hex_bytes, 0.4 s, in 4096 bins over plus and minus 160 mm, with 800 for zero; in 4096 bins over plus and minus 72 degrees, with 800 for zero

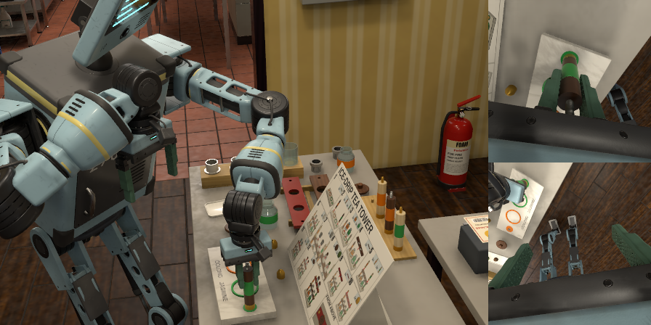R -220 621 1069, 0 100 0, -61 0 -80, 110. L -43 950 1149, 0 100 0, -96 0 -28, 24. Base. Camera 1055, -3 48 88, 100 6 0

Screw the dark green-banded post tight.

8008008008008008000008048038008078075DAAC9800800800
